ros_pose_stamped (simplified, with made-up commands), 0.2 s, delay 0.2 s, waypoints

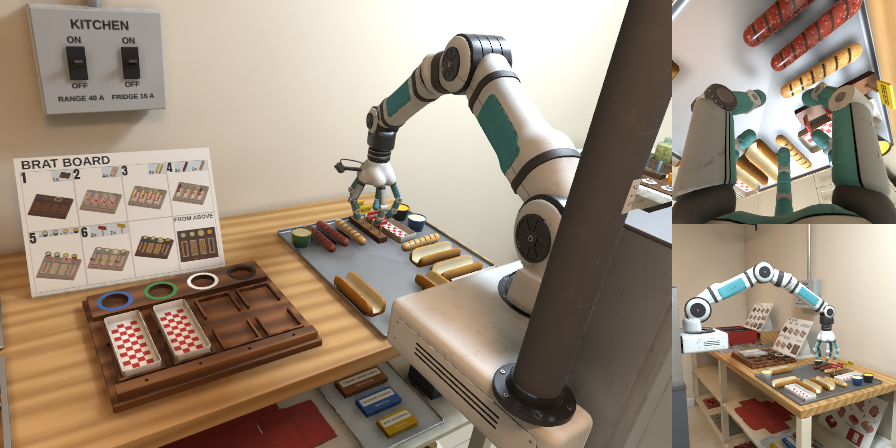R 706 -163 112, 0 1 -100, 6 -100 -1, 77, tips 0 -47 147, 44 -15 147, 27 37 147, -27 38 147, -44 -15 147. Base. Camera -286 631 688, 74 -51 -44, -53 -84 9
pose: {position: {x: 0.7057, y: -0.1631, z: 0.1124}, orientation: {x: -1.000, y: -0.029, z: 0.001, w: 0.003}}
gripper: {position: 0.0767}
thumb: {thumb_x: 0.0000, thumb_y: -0.0466, thumb_z: 0.1468}
index: {index_x: 0.0444, index_y: -0.0146, index_z: 0.1466}
middle: {middle_x: 0.0269, middle_y: 0.0374, middle_z: 0.1467}
ring: {ring_x: -0.0272, ring_y: 0.0377, ring_z: 0.1466}
little: {little_x: -0.0444, little_y: -0.0146, little_z: 0.1466}
base: {forward: 0.0000, left: 0.0000, turn_left: 0.000}

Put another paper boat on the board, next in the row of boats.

pose: {position: {x: 0.7151, y: -0.2141, z: 0.1094}, orientation: {x: -1.000, y: 0.001, z: -0.002, w: 0.000}}
gripper: {position: 0.0769}
thumb: {thumb_x: 0.0000, thumb_y: -0.0461, thumb_z: 0.1465}
index: {index_x: 0.0452, index_y: -0.0148, index_z: 0.1466}
middle: {middle_x: 0.0275, middle_y: 0.0374, middle_z: 0.1467}
ring: {ring_x: -0.0277, ring_y: 0.0371, ring_z: 0.1463}
little: {little_x: -0.0452, little_y: -0.0148, little_z: 0.1466}
